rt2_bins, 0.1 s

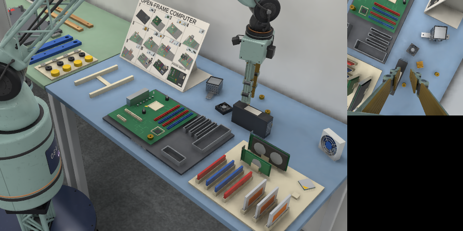R 860 109 903, -2 -1 -100, 45 89 -2, 36. Base. Camera 595 -1118 1744, -1 79 -61, 100 1 1

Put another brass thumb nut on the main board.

0 143 134 121 128 128 128 203 128 128 128
